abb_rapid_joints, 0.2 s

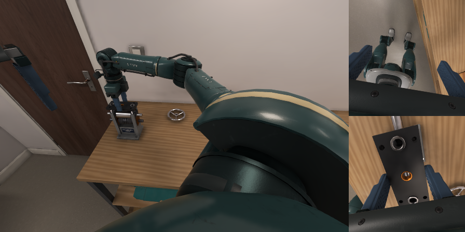R joints 85 44 -81 65 -95 93 -10, 574 -336 199, 0 1 -100, 52 -86 -1, 58. L joints 129 9 -90 88 -52 97 -98, 351 -32 445, 0 0 -100, 0 -100 0, 110. Torso joints 496. Base. Head -54 41. Camera 79 -68 572, 44 -61 -66, -81 -58 0
T_ROB_R: MoveAbsJ [84.7,43.5,-81.0,65.1,-94.9,93.1,-10.0], vmax, fine, tool0;
T_ROB_R: g_MoveTo 57.9;
T_ROB_L: MoveAbsJ [128.7,9.3,-89.9,88.3,-51.9,96.8,-98.5], vmax, fine, tool0;
T_ROB_L: g_MoveTo 110.0;
Set_torso [496.3];
Set_base [0.0,0.0,0.0];
Set_head [-54.3,41.4];

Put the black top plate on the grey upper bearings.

T_ROB_R: MoveAbsJ [84.3,43.8,-81.0,65.4,-95.1,92.7,-9.7], vmax, fine, tool0;
T_ROB_R: g_MoveTo 41.6;
T_ROB_L: MoveAbsJ [128.7,9.3,-89.9,88.5,-51.9,96.8,-98.4], vmax, fine, tool0;
Set_base [-0.2,-0.2,0.0];
